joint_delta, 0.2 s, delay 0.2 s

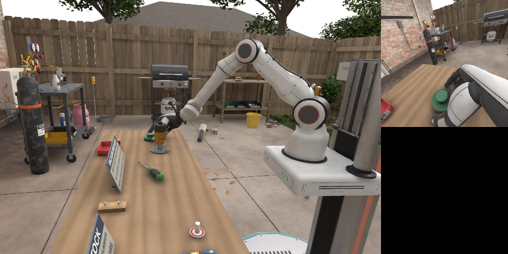R joints 42 46 96 -25 -20 87, 706 -446 26, 66 21 -72, 28 -96 -2, 61, tips 22 10 177, 21 123 178, 9 62 105, -14 57 94, -30 56 85. Torso joints 492. Camera 614 845 460, -10 -95 -28, -100 9 4

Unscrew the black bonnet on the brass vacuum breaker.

R479412517497607423491t500506500i501494500m500500500r500500500l500500499
